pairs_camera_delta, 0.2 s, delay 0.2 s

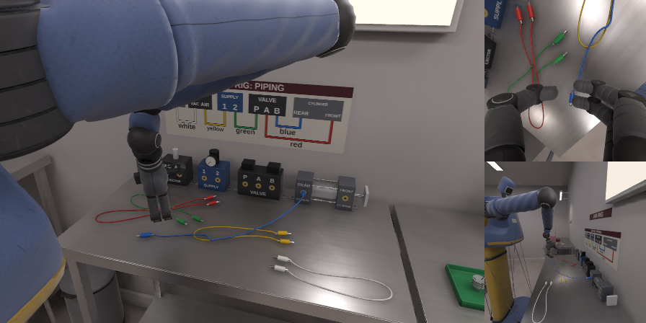R -236 138 960, 0 73 68, 23 66 -71, 23, tips 0 -23 159, 15 22 160, -15 22 160. Base. Camera 636, 1 -90 -43

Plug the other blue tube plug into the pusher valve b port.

position x=-38 y=+43 z=+7 rotation rx=-15.9 ry=-8.0 rz=-5.6 thumb thumb_x=+0 thumb_y=-1 thumb_z=+0 index index_x=+0 index_y=+1 index_z=+0 middle middle_x=+0 middle_y=+0 middle_z=+0 | base forward=+0 left=+0 turn_left=+0.0
